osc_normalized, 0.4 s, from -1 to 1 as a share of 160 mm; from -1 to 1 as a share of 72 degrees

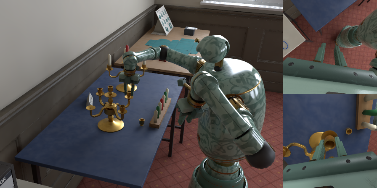R 523 -281 182, 0 1 -100, -95 31 0, 30. L 335 352 382, 14 -41 -90, -94 -34 1, 26. Base. Camera 585 1329 985, -7 -89 -45, -100 7 3

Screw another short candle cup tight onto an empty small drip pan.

[-0.002, 0.001, -0.002, -0.001, 0.000, -0.673, 1.00, 0.000, 0.000, 0.000, 0.000, 0.000, 0.000, 0.53, 0.000, 0.000, 0.000]
